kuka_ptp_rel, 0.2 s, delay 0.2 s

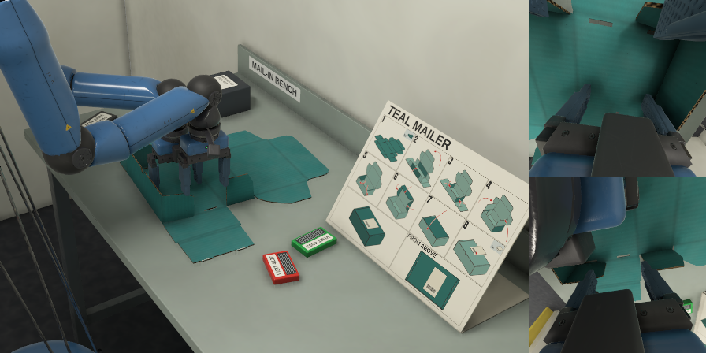R joints -16 7 91 0 -100 -75, 460 -109 77, -3 -1 -100, 100 1 -3, 81. L joints -31 10 79 1 -88 -59, 432 -3 27, -1 -1 -100, -100 1 1, 94. Torso joints 833. Base. Camera -95 -1494 1055, 38 75 -54, 89 -45 1

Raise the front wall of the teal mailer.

R: PTP_REL {A1 0.13, A2 -0.07, A3 0.12, A4 0.17, A5 -0.09, A6 -0.08}
R: GRIP(80.1)
L: PTP_REL {A1 1.43, A2 -3.51, A3 9.57, A4 4.70, A5 -3.60, A6 0.50}
SET_base({forward -0.4, left 0.0, turn_left -0.01})
